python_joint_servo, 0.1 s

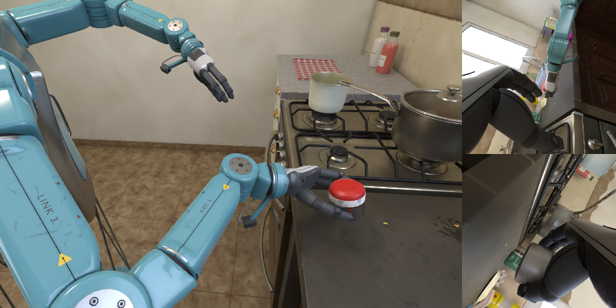R joints 2 58 -9 114 -19 -57 -3, 505 -533 975, 35 -91 -23, 93 37 -4, 53, tips 15 13 124, 21 81 125, 4 79 126. L joints 108 11 -109 82 -16 22 85, 495 -155 1074, 29 -50 -81, 36 85 -40, 71, tips 15 -4 125, 21 -90 125, 4 -90 125. Torso joints 315. Camera 116 -673 1338, 51 65 -57, 78 -63 -2
right.servo_j([0.040, 1.013, -0.154, 1.991, -0.335, -0.990, -0.055])
right.gripper.move(0.053)
right.move_thumb(0.015, 0.013, 0.124)
right.move_index(0.021, 0.081, 0.125)
right.move_middle(0.004, 0.079, 0.126)
left.servo_j([1.880, 0.185, -1.895, 1.428, -0.284, 0.386, 1.478])
left.gripper.move(0.071)
left.move_thumb(0.015, -0.004, 0.125)
left.move_index(0.021, -0.090, 0.125)
left.move_middle(0.004, -0.090, 0.125)
torso.move(0.315)

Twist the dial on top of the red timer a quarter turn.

right.servo_j([0.148, 0.995, -0.137, 1.848, -0.212, -1.009, -0.058])
right.gripper.move(0.038)
right.move_thumb(0.017, 0.042, 0.118)
right.move_index(0.020, 0.059, 0.122)
right.move_middle(0.004, 0.069, 0.123)
left.servo_j([1.880, 0.185, -1.895, 1.429, -0.284, 0.386, 1.478])
left.move_thumb(0.015, -0.003, 0.124)
